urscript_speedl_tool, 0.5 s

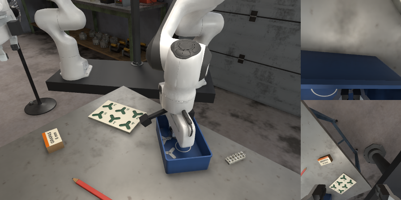R -422 214 570, 5 100 -3, -23 4 97, 80. L 75 434 462, -2 100 9, -25 -10 96, 7. Camera 1316, 0 57 82, 100 0 0

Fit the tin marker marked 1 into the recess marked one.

speedl(in_tool([0.000, 0.000, 0.000, 0.00, 0.00, 0.00]), a=5) # right
rq_move(0) # right
speedl(in_tool([0.021, -0.016, -0.050, -0.02, -0.02, 0.27]), a=5) # left
rq_move(202) # left
